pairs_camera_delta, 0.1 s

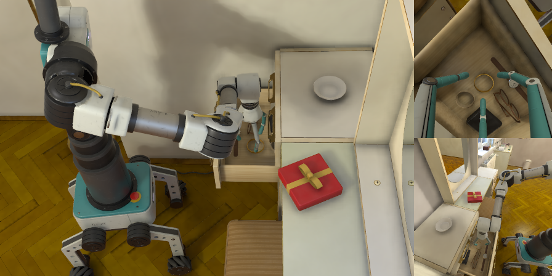R 164 7 1872, 10 60 79, -27 -75 61, 79, tips 0 -46 200, 40 23 200, -40 23 200. Camera 1566, -9 -61 -79

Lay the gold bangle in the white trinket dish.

position x=+13 y=+7 z=+31 rotation rx=+0.0 ry=+0.1 rz=+0.0 thumb thumb_x=+0 thumb_y=+1 thumb_z=+0 index index_x=+0 index_y=+0 index_z=+0 middle middle_x=+0 middle_y=+0 middle_z=+0
